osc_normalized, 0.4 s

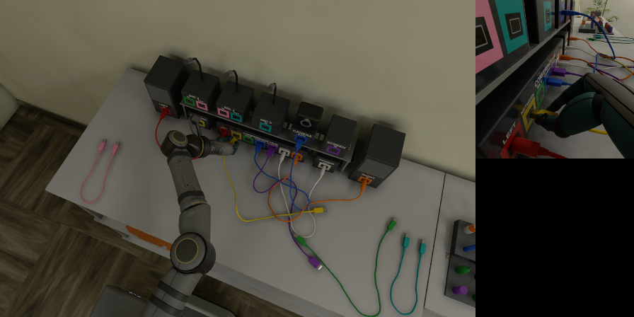R 698 21 36, 69 -7 -72, -10 -99 0, 2, tips 21 29 104, 14 48 105, 6 38 53. Base. Camera 236 -194 1000, 39 17 -91, 37 -93 -1

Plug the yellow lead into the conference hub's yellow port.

[-0.002, 0.002, -0.002, 0.000, 0.000, 0.000, 1.00, -0.009, -0.004, 0.000, 0.002, -0.003, -0.006, 0.000, 0.000, 0.000, 0.000, 0.000, 0.000]
